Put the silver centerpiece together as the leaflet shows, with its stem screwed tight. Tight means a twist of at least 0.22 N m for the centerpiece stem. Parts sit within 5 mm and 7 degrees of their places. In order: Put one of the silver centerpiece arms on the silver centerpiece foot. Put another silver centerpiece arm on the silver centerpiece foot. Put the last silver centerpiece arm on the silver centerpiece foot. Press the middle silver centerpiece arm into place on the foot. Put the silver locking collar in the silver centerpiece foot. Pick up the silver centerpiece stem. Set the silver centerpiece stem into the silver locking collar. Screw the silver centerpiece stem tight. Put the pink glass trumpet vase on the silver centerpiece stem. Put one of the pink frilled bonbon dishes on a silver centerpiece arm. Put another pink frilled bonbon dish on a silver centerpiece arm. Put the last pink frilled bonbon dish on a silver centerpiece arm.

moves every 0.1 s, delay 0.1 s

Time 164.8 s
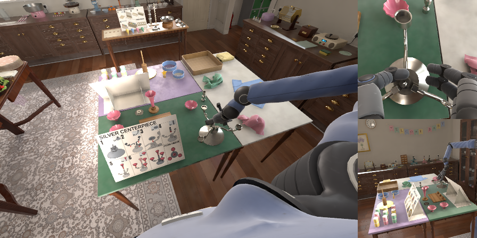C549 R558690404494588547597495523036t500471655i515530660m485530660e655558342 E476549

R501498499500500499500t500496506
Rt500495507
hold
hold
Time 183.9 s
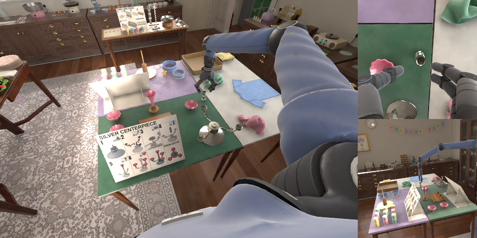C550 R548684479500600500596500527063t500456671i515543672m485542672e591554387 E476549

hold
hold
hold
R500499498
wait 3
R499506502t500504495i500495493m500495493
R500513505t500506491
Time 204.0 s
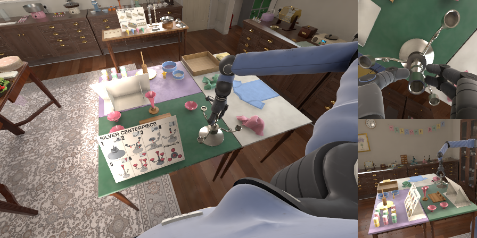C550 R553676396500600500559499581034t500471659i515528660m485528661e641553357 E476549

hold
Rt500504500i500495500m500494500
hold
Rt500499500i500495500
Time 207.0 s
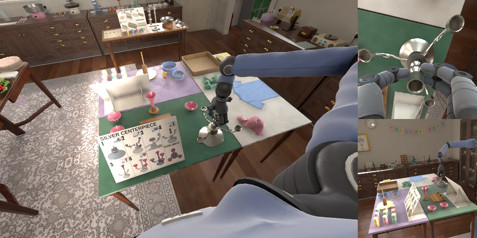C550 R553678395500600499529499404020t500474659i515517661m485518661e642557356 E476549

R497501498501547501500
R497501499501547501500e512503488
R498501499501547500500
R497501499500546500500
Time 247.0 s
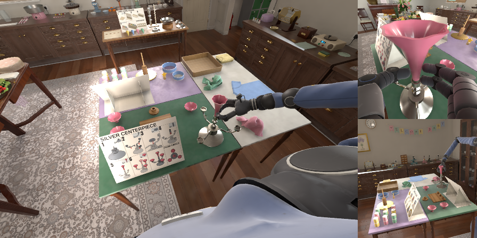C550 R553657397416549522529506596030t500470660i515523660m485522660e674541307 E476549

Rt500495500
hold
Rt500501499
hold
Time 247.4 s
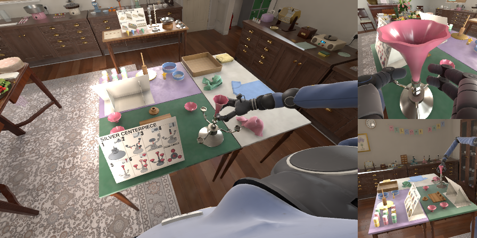C550 R553657397416549522529506596044t500465659i515532660m485532660e674541307 E476549

hold
hold
R505496498
R515492496
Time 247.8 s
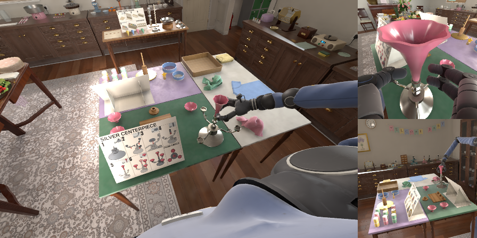C550 R554656396416549522529506596044t500465659i515532660m485532660e674539306 E476549

R529485493
R538482495503499498500
R535490515514493489500
R524501539524487480500
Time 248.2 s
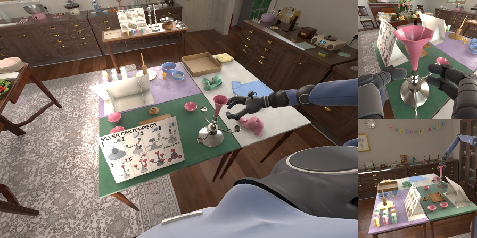C549 R569650398419553524525494597044t500466659i515532660m485532660e675529299 E476549

R509512553528482474500
R496519557529479470500
R486523553529477468500
R479523546527476467500
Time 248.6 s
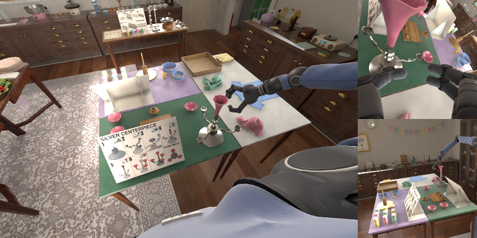C550 R570658421437572529483451585044t500466659i515532660m485532660e672541311 E476549

R474523539525474466500
R470523535523472465500
R467523530519472466500
R464523525516472466500e465555545
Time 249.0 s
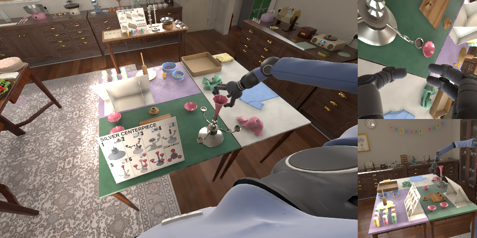C550 R560669436462586535428449547044t500466659i515532660m485532660e662568329 E476549

R463522522514472466500
R461521519512471466500
R460522515509472466500
R458522511506473467500
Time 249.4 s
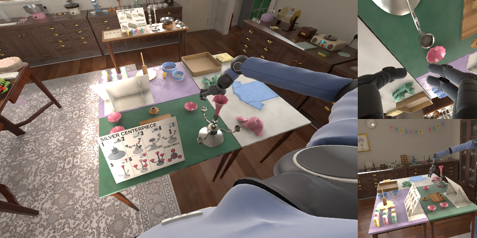C550 R546678445488591540401487501044t500466659i515532660m485532660e642587350 E476549

R455521506504473467500
R456519502502475469500
R463514499501481476500
R472509497500488483500
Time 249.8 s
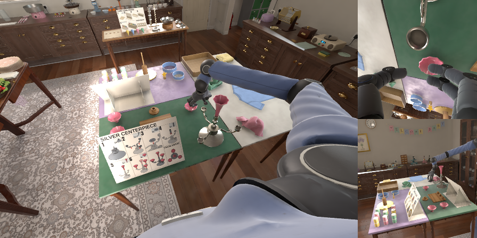C550 R531686447511589544410528465044t500466659i515532660m485532660e616598367 E476549

R477508495500491487500e476503513
R477508494499491487500e478491516
R477508495499491487500e477478520
R480509493498490486500e475470522
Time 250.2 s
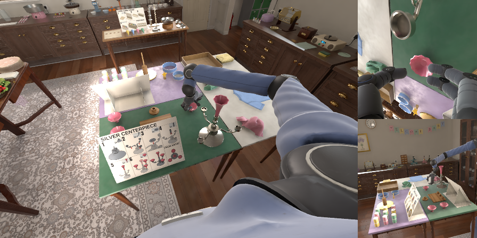C550 R520690447520586546422543454044t500466659i515532660m485532660e600595377 E476549

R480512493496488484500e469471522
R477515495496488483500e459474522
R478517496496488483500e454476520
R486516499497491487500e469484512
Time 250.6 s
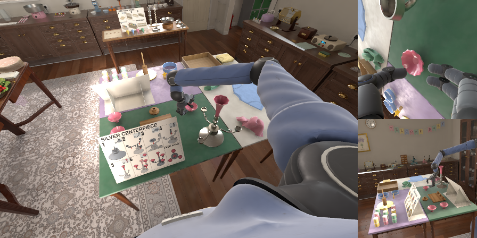C550 R512697445531582547444556439044t500466659i515532660m485532660e578583388 E476549

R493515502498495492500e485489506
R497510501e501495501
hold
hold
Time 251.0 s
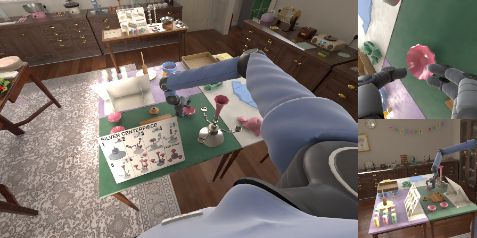C550 R511701446535581547451559435044t500466659i515532660m485532660e570579391 E476549

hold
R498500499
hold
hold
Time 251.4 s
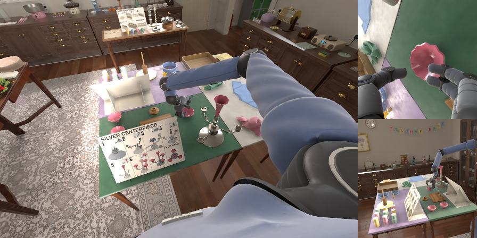C550 R511701446535581547451559435044t500466659i515532660m485532660e570579391 E476549

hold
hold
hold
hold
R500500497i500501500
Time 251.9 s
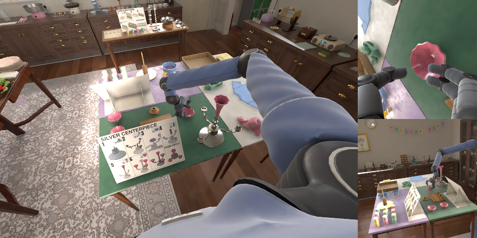C550 R511701446535581547451559435044t500466659i515532660m485532660e570579391 E476549

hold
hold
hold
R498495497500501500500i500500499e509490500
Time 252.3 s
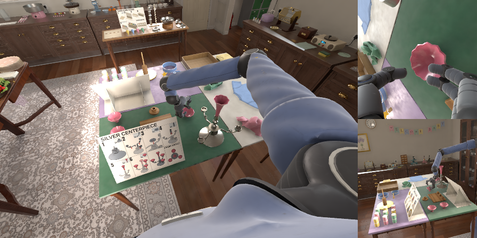C550 R511701446535581547451559435044t500466659i515533660m485532660e570579391 E476549

R494489494499504500500e501482503
R483489488499511501500e481480506
R475493482499518501500i500500501e457472509
R472497479499523499500i500500501e439466509
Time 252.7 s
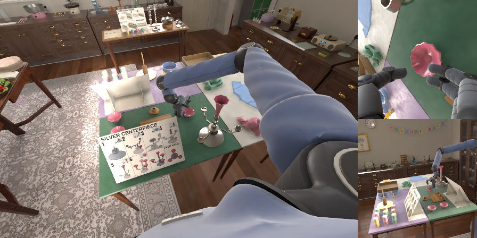C550 R506698443539582542443557441044t500466659i515533659m485532660e555569394 E476549

R473502479499525498500e436474504
R479505482499522498500e448486500
R492508491500514499500e472493499
R501511497500507499500e492498499
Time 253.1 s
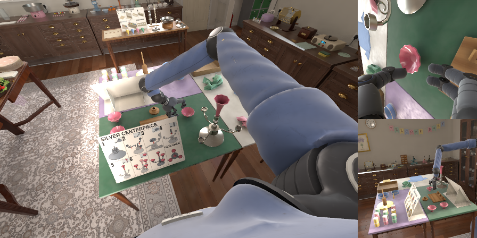C550 R498698435552581528429559462044t500466659i515533660m485532660e530559394 E476549

R502505499499503500500e505498500
hold
hold
hold
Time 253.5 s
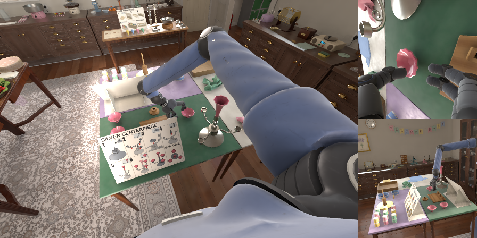C550 R499702435553581525427559464044t500466659i515533660m485532660e527560394 E476549

hold
hold
hold
hold
R504507502t500504500i500497500m500498500
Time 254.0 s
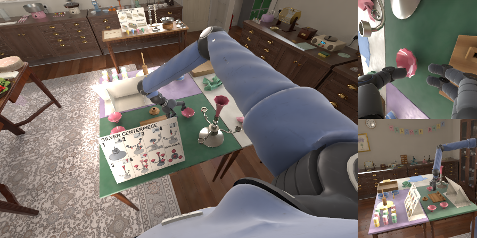C550 R499702435553581525427559464044t500466659i515533660m485532660e527560394 E476549

R509514505t500507500i500495500m500495500
R513519507501500500500t500506500i500495500
R513520507t500504500i500495500m500495500
R512518505t500503500i500495500m500495500
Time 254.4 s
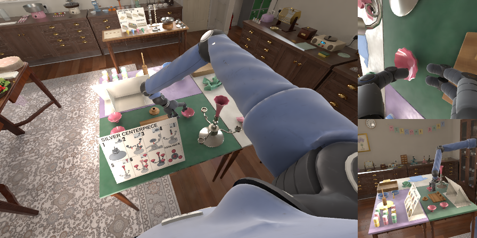C550 R503708438553581526427559465034t500472659i515528660m485528660e529565394 E476549

R509513503i500495500m500495500
R505508501t500502500i500495500m500495500
Rt500503500i500495500m500495500
Rt500503500i500495500m500495500
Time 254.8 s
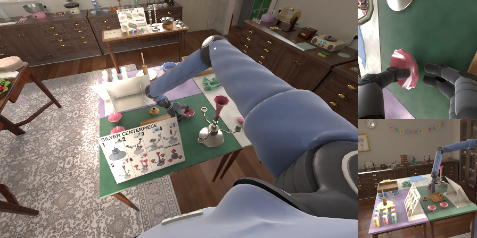C550 R507713440553581526427559465026t500474659i515523660m485523660e530568394 E476549

Rt500504500i500495500m500495500
Rt500504500i500495500m500495500
Rt500504500i500495500m500495500
Rt500504500i500495500m500495500
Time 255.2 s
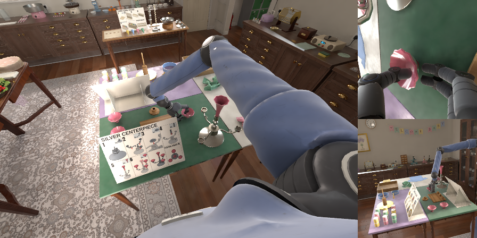C550 R507713440553581526427559465016t500478659i515517660m485517660e530567394 E476549

Rt500504500i500495500m500495500
Rt500504500i500495500m500495500
Rt500505500i500495500m500495500
Rt500505499i500495500m500495500
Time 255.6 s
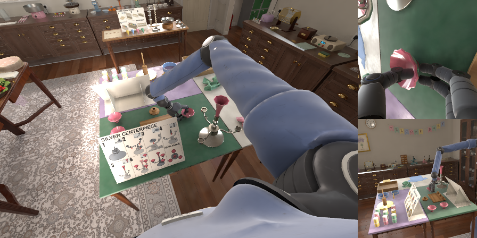C550 R507713440553581526427559465006t500483659i515511660m485511660e530567394 E476549

Rt500505499i500496500m500496500
Rt500505500
Rt500502498i500497498m500498498
Rt500508494i500492495m500493495
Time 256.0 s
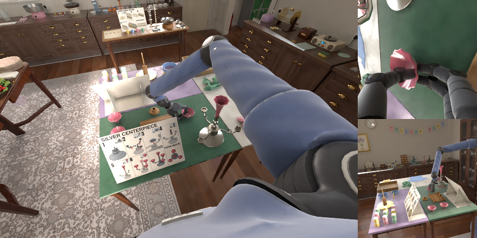C550 R507713439553581526427559465000t500487659i515508661m485508661e530567394 E476549

Rt500514489i500487491m500487492
Rt500516489i500486491m500486492
Rt500516490i500485491m500486492
hold
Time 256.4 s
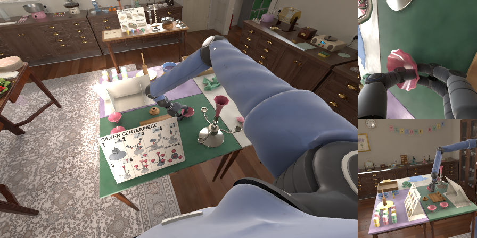C550 R507713439553581526427559465000t500488658i515507660m485507659e530567394 E476549

R499499499
R499493499m500485491
R500485498
R502473497500499500500e523479503
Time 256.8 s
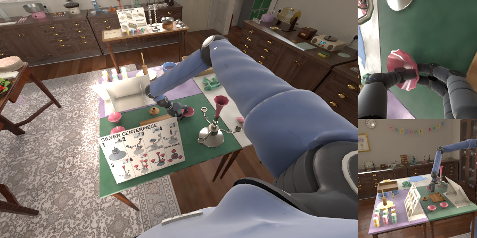C550 R507711440553581526427559465000t500488658i515507660m485507660e532565394 E476549

R506462495499497501500e531470505
R514455493498494501500e546464504
R523455489497491502500e560464501
R529455487498488503500e572459496
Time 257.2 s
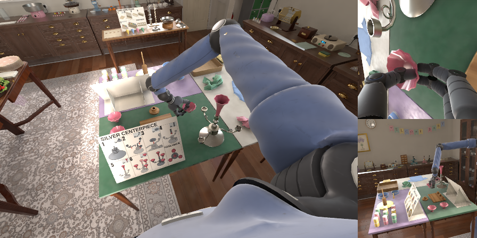C550 R512693437549582529429557458000t500488658i515507660m485507660e546548395 E476549

R534460484498486503500e579463491
R535463484497486502500
R532469486498486502500
R523487489498490501500
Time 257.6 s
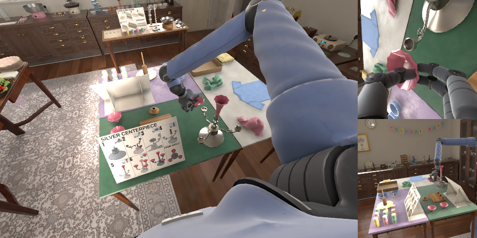C550 R525676432538585535437552442000t500488658i515507660m485507660e573533391 E476549

R513500493499494500500
R504504497
hold
R499500499
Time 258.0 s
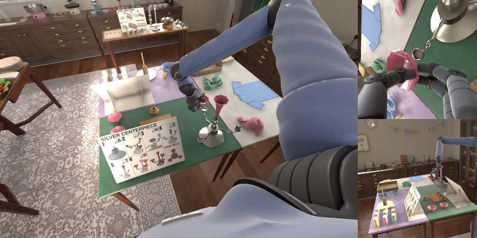C550 R530675430534586538442551437000t500488658i515507660m485507660e579532390 E476549

R500500498
hold
hold
hold
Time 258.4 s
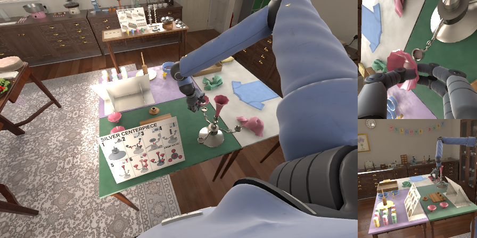C550 R531675430535586537442551437000t500488658i515507660m485507660e579532390 E476549

hold
hold
hold
R498500499
hold
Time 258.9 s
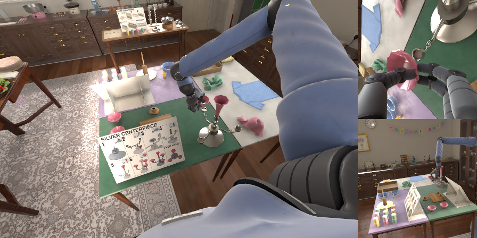C550 R531675430535586537442551437000t500488658i515507660m485507660e579532390 E476549

hold
hold
R499499497
R501500496
R502500495
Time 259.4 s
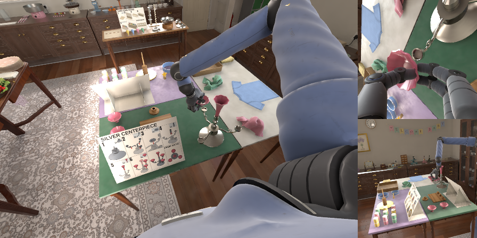C550 R531675429535586537442551437000t500488658i515507660m485507660e579532390 E476549

R502500494
R501500494500500501500
R502501495
R502501495
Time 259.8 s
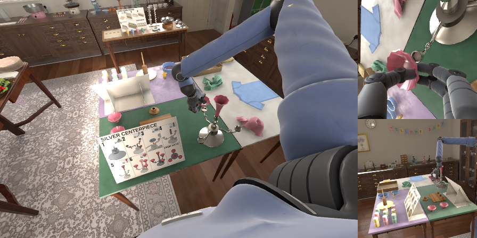C550 R532676428534586537441550437000t500488658i515507660m485507660e582533389 E476549

R502500494
R502500493
R502500494
R502501494t500515490i500485489m500485490
